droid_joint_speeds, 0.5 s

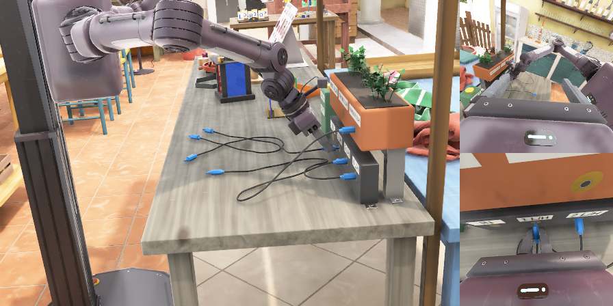R joints 103 53 -124 95 -44 -22 -41, 625 -320 858, 56 -12 -82, -20 -98 0, 13. L joints 69 62 -39 110 -49 49 -91, 449 79 1236, -6 -98 -19, -98 2 18, 110. Torso joints 680. Base. Camera 155 -1510 1342, 17 92 -36, 98 -21 -8

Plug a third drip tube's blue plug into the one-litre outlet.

[-0.05, -0.12, 0.03, -0.25, 0.02, 0.12, -0.06, 1.00, 0.02, -0.02, -0.03, -0.04, -0.02, 0.00, -0.02, 0.00, 0.000, -0.001, 0.000, -0.001]
